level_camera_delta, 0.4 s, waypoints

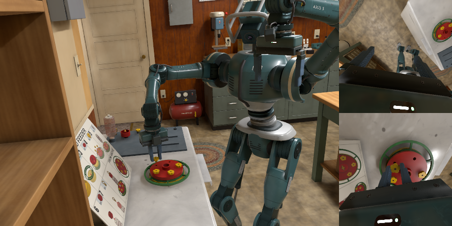R -105 575 1067, 0 100 0, 93 0 38, 24. L 291 209 799, 0 100 0, -67 0 74, 110. Base. Camera 653, -3 34 94, 100 8 0

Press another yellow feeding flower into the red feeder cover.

R499505500500500500476 L500500500 B500500500
